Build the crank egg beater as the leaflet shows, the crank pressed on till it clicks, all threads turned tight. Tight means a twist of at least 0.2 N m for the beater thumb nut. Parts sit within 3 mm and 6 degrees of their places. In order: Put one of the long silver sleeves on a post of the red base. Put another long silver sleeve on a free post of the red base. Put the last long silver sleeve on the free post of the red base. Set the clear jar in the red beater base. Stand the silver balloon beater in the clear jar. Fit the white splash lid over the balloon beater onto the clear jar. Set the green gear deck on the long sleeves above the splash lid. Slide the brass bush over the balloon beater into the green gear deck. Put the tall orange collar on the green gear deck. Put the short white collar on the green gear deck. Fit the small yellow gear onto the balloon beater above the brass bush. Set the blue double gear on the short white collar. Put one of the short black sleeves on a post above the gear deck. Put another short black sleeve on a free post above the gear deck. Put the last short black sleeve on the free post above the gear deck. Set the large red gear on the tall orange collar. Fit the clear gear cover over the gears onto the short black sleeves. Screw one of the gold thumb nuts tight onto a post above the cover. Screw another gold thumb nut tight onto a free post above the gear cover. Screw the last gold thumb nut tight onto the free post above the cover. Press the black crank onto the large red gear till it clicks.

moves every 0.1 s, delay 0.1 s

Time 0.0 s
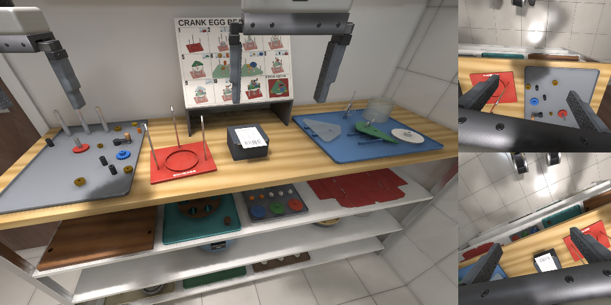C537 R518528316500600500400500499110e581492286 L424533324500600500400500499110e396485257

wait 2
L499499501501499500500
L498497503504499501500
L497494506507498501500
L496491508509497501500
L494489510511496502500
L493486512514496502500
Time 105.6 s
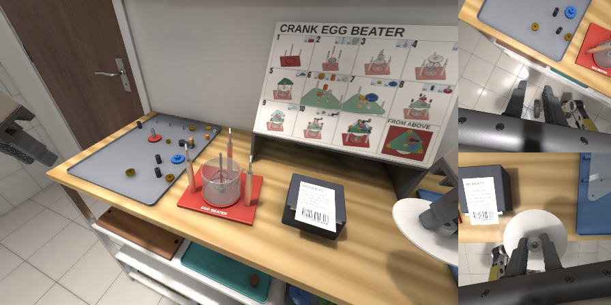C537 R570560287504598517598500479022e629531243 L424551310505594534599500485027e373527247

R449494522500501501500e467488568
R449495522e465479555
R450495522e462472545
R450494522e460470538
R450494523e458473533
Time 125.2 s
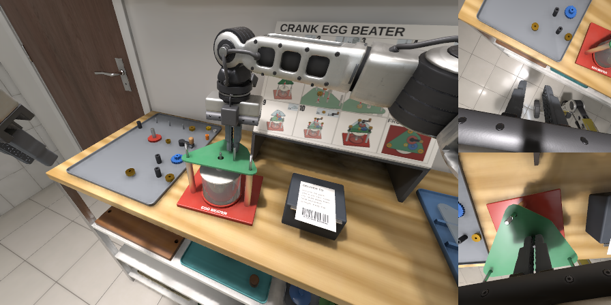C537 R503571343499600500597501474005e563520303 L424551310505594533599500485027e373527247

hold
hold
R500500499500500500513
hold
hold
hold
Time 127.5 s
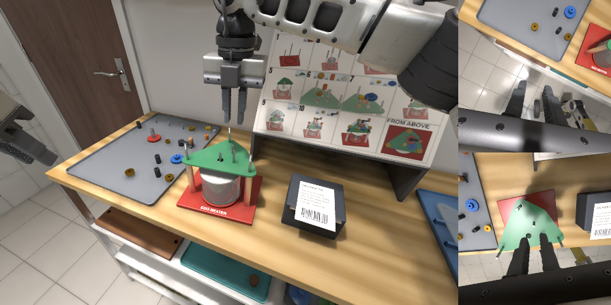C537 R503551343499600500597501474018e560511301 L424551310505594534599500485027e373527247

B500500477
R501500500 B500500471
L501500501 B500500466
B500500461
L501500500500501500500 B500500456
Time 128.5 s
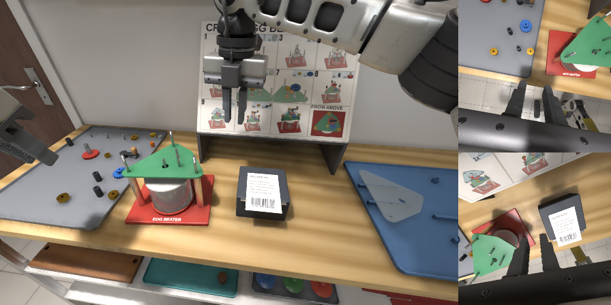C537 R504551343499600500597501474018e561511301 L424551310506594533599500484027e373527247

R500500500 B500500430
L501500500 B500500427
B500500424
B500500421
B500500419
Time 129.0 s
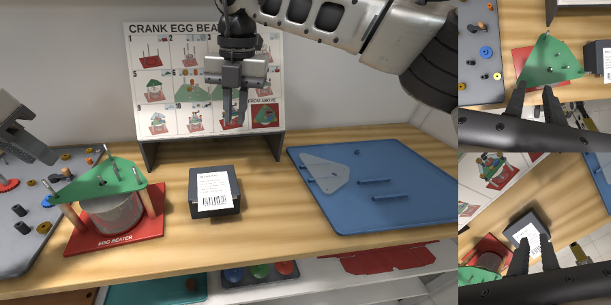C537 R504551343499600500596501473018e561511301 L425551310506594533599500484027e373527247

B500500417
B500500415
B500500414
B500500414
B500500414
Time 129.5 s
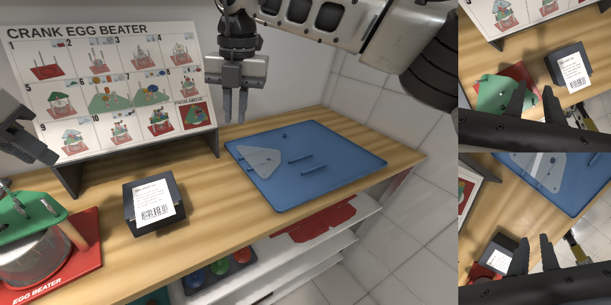C537 R504551343499600500596501473018e561511301 L425551310506594533599500484027e373527247

B500500414
B500500415
B500500416
B500500417
B500500418
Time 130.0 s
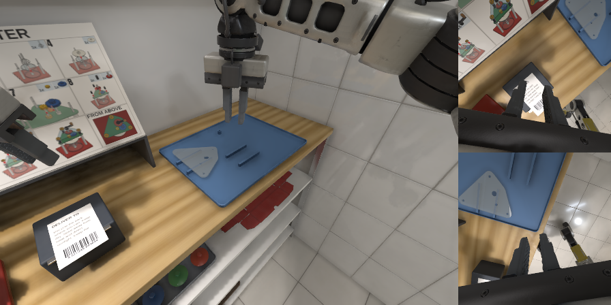C537 R504551343499600500596501473018e561511301 L425551310506594533599500484027e373527247

B500500420
B500500423
B500500426
B500500429
B500500433
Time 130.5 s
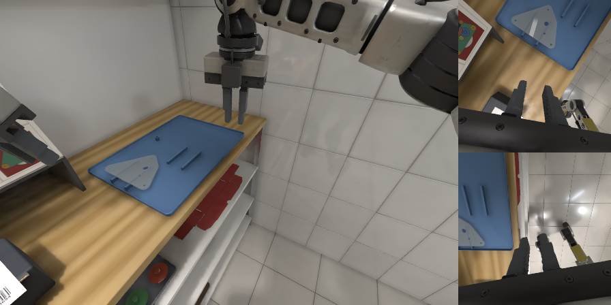C537 R504551343499600500596501473018e561511301 L425551310506594533599500484027e373527247

B500500437
B500500441
B500500445
B500500450
B500500455
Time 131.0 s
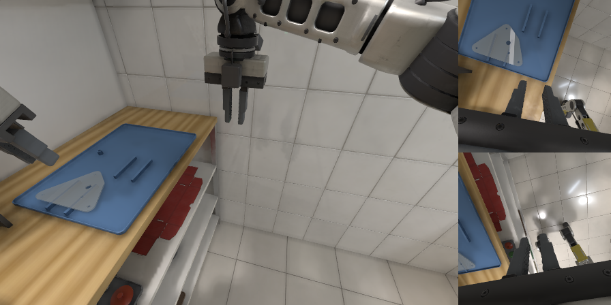C537 R504551343499600500596501473018e561511301 L425551310506594533599500484027e373527247

L499500500 B500500460
R499500500 B500500465
B500500470
B500500476
L500500499 B500500482
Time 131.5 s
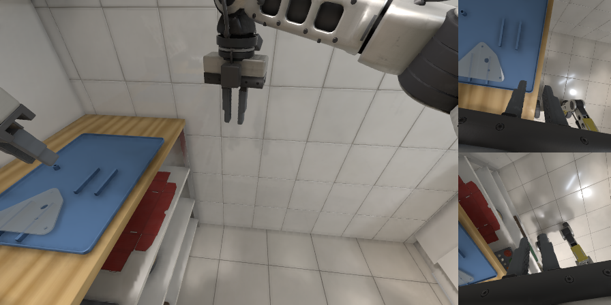C537 R504551343499600500596501473018e560511301 L424551310506594533599500484027e373527247

B500500487
R499500500 L499500499 B500500493
B497500501
B488500511
B474500522
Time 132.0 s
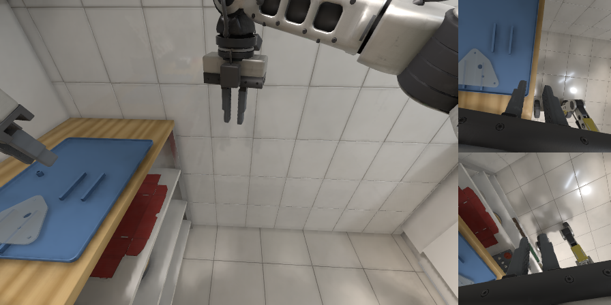C537 R503551343499600500596501473018e560511301 L424551310506594533599500484027e373527246

R499498497500499499500 L499499498501499500500 B461499533
R499498497 B450498542
B443497548
R500500500 L500499499 B439497552
B438497553
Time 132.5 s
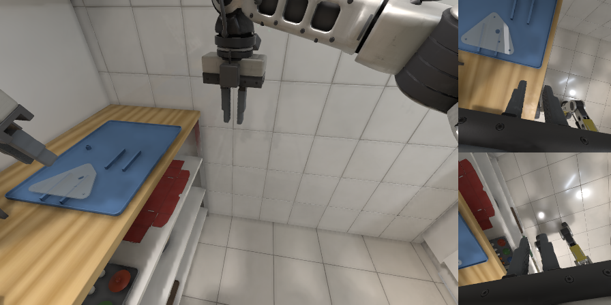C537 R503551343500600499597500474018e560511301 L424551310505594534599500485027e373527246

B440497551
R500500500 B445498547
B453498540
B464499531
R501501501500500501500 B477499520
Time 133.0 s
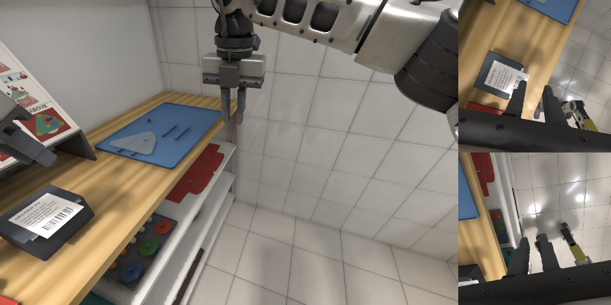C537 R503551344500600500597500474018e559511300 L424550310506594534599500485027e372527244

L501501502 B491500510
R502501502 B502500509
L501501502 B509500520
R499501501 B514500536
L499500499 B519501551
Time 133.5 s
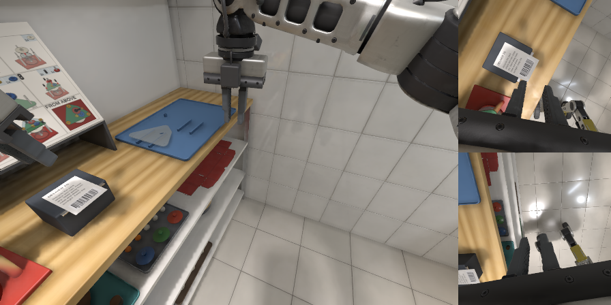C537 R503551343499600500596501474018e560511301 L424551310505594534599500485027e372527246

B523502561
R499500501 B526502568
R499500500 L499500500 B527502571
B526502570
B524501564
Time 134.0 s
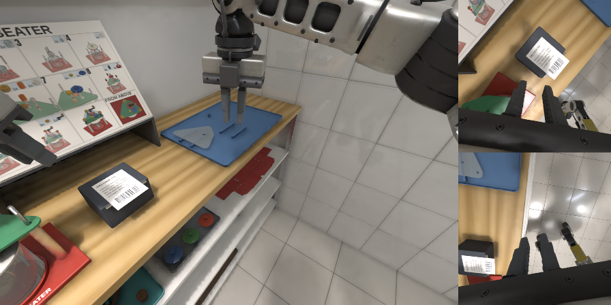C537 R503551343499600500597501474018e557511304 L424550310505594534599500485027e372527244

B521501555
B516501543
B510501528
R501499499 L501500500 B504500513
R502499499
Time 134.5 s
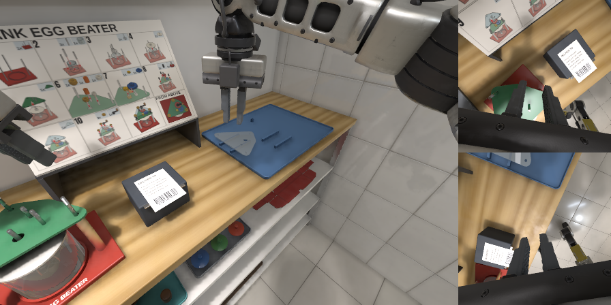C537 R503551343499600500597501474018e560511301 L424551310506594534599500485027e373527246

hold
hold
hold
hold
hold
R510500496501498500500 L492502494500500500509
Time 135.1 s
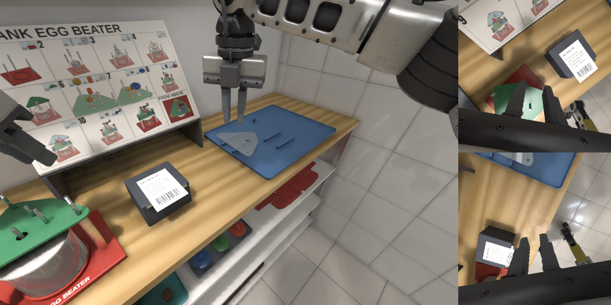C537 R503551343499600500597501474018e560511301 L424551310505594534599500485027e373527246

R521500491503496499500 L484504487500501500500
R533499485505494499500 L475506479
R541499482506493499500 L468508474499502500500
R546500481506492499500 L462510472499502500500
R548500480506491499500 L460511471499502500500
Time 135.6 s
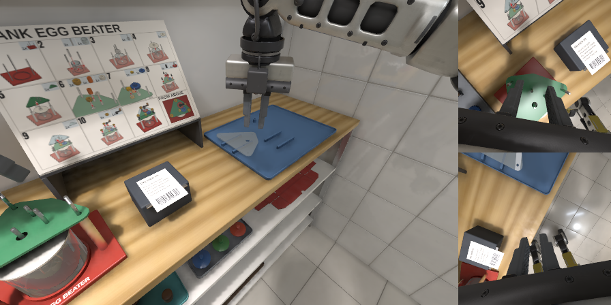C537 R516551338500600507598501482018e577511298 L414553302506594534599500483036e370531232

R548500479506491499500 L459512471499502501500
R548499479507491499500 L458513473499502501500e509514454
R548499480507491499500 L457515476499502500500
R548500480506491499500 L457516478499502500500
R548500479506491499500 L457517480499502501500
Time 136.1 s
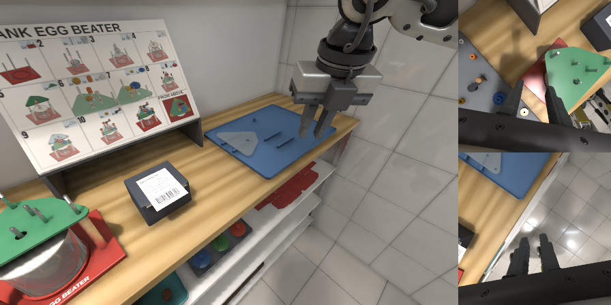C537 R542550327499598520600501498018e604514283 L391559288507594532598499479036e374537205

R547500479506491500500e539512453 L456518482499502501500e510507478
R545499481506491500500 L455520484500502501500e508507486
R542499482506492500500 L455522487500502500500e506505489
R534500485504494500500 L455523489499502500500e503502494
R524500489503496500500 L455523490499502501500
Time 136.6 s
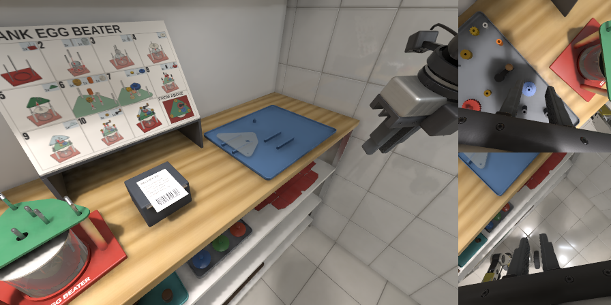C537 R568551315495595532599500516018e626524254 L365572278509595531597499475036e379541194

R512500495 L455523491499503501500
R504500499500499500500 L456523491
L461523492500502501500e496501508
L467523493e496504509
L480520497500501501500
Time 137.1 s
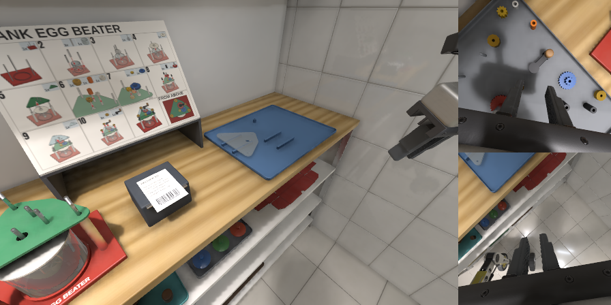C537 R573550313493594533598500519018e627525250 L342584273510595530596499471036e377541198

L492517499
L499509500
hold
hold
L500500501
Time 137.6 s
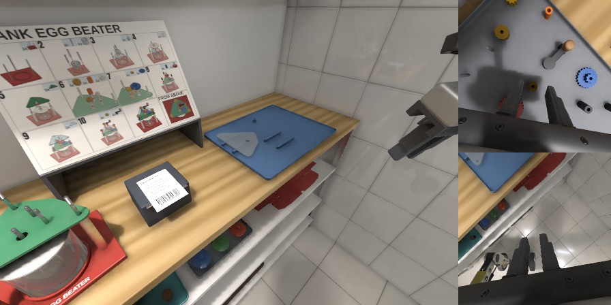C537 R573551313493594533598500519018e627525250 L339590272509595530595500470036e377541198

L500501501
L500507500
L501514500
L501519500
L500521500
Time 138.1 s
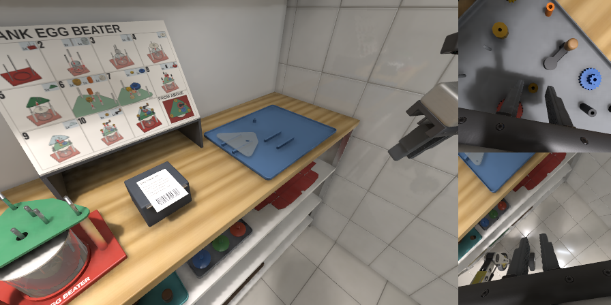C537 R573551313493594533598500519018e627525250 L339594272509595530596500470036e377541198

L500519500
L500514500
L500508500
hold
hold
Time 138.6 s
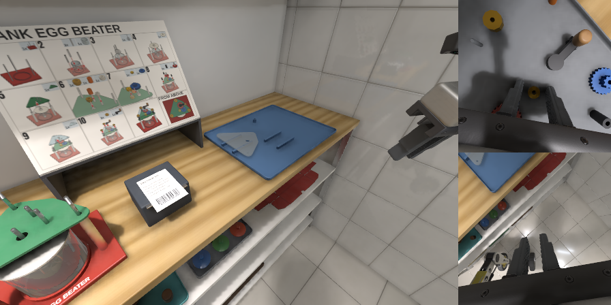C537 R573551313493594533598500519018e627525250 L339602272509595530595500470036e377542198

L500499500500500500464
hold
L500500500
hold
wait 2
L500490501e500502500
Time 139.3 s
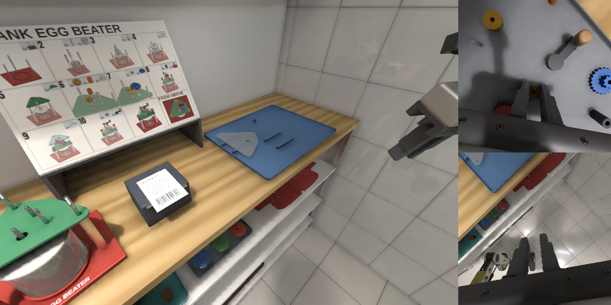C537 R573551313493594533598500519018e627525250 L339602272509595530596500470018e377542198

L503480501e501502498
R500500500 L515474503499505500500
L528472507500512500500
L539475510500516500500
L544478511500518499500e500500500
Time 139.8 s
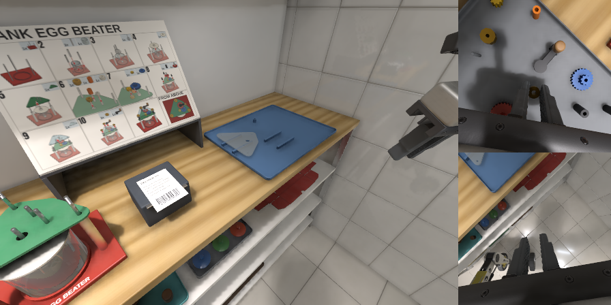C537 R573550313493594533598500519018e627525250 L345592274511595529593501463018e377541197

L546479511500519499500e499500502
L546479511500520499500e498500504
L547479511500520499500e496500509
L547479512500519500500
L546479511500519500500
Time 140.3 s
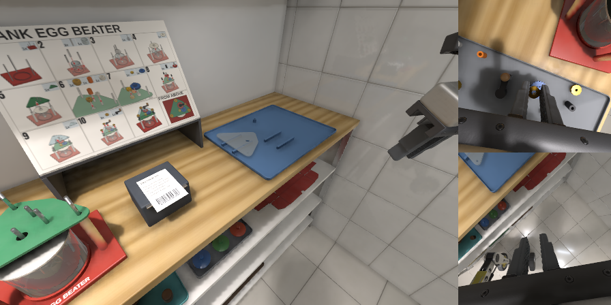C537 R573551313493594533598500519018e627525250 L372579280521595522572500430018e376541200

L546479511500519499500
L546479511500519499500
L546480511499519499500
L545479511500519499500
L545479510500519499500
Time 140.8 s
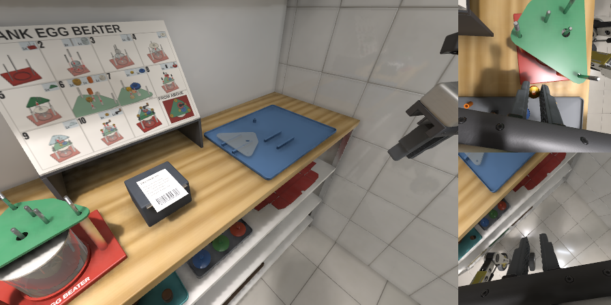C537 R573551313493594533598500519018e627525250 L395569285527595514546500411018e373538209

L543481510500518500500
L538485509500516500500
L526497506500511499500
L513509503500505499500
L504509501
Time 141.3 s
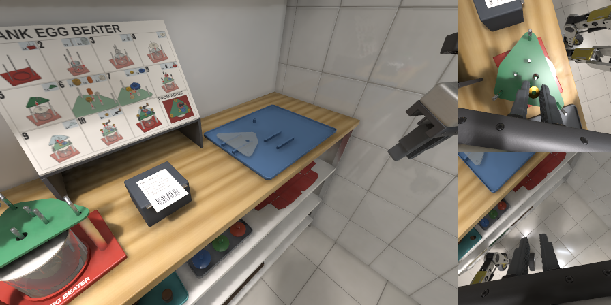C537 R573551313493594533598500519018e627525250 L415561290530595505517500402018e370533226

hold
hold
L505504500
L510507500
L508508500
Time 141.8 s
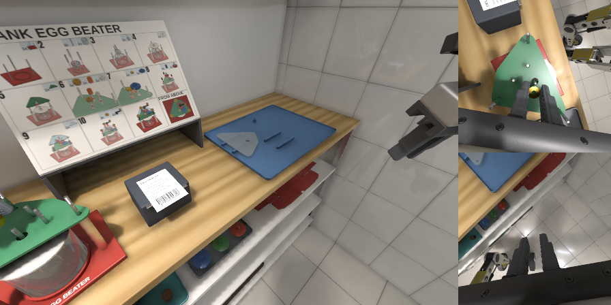C537 R573551313493594533598500519018e627525250 L418564290531595505516500401018e370533226

L503508500501500500500
L500507500
L500506500
hold
hold
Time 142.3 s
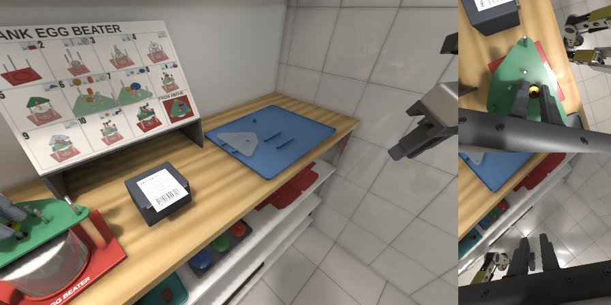C537 R573551313493594533598500519018e627525250 L419568290531595505516500401018e370533225

hold
L501504500
L502509500
L501509499
L500507499
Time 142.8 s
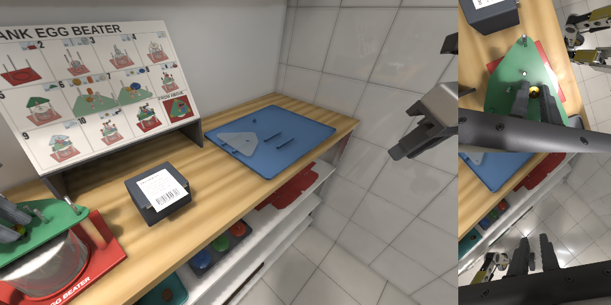C537 R573551313493594533598500519018e627525250 L420570290531595506516500401018e370533225

L500506500
L500505501
hold
L500505500
hold
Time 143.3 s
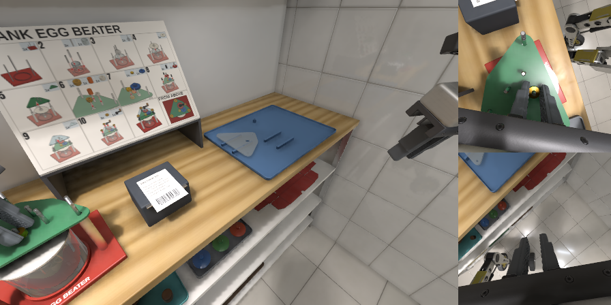C537 R573551313493594533598500519018e627525250 L419571290531595506516500401018e370534225

hold
L500504500
L500503500
L499502501
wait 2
L499502500
L499502499
hold
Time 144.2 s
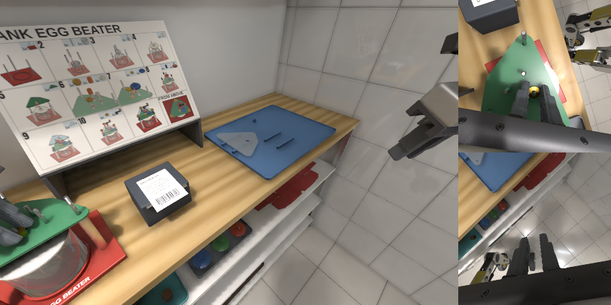C537 R573551313493594533598500519018e627525250 L419571290531595506516500401018e370534224

L499502499
L500502498
hold
L501502499
hold
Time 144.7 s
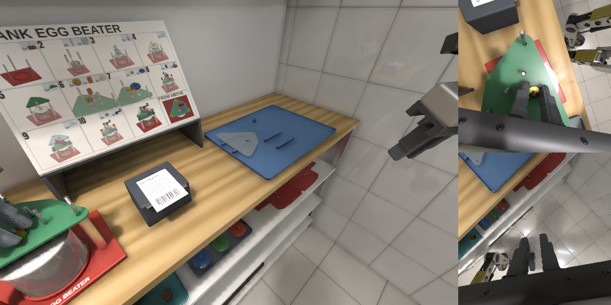C537 R573551313493594533598500519018e627525250 L419571290531595506516501401018e370534224

L502502500
hold
L501502501
hold
L500502501
L500502502
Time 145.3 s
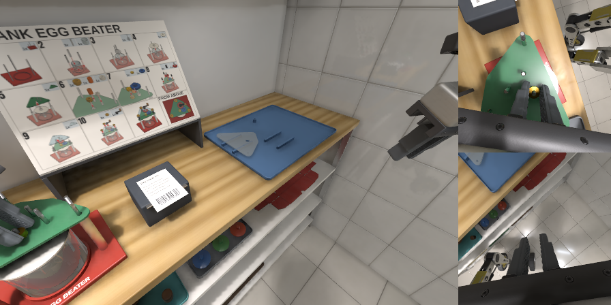C537 R573551313493594533598500519018e627525250 L420571290531595506516501401018e370534225

L499502502
hold
L499500499
hold
L500500499
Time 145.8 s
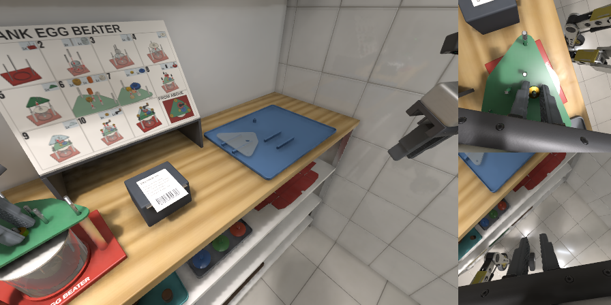C537 R573551313493594533598500519018e627525250 L419572290531595506516500401018e370534224

hold
hold
hold
L500500500500500500513
hold
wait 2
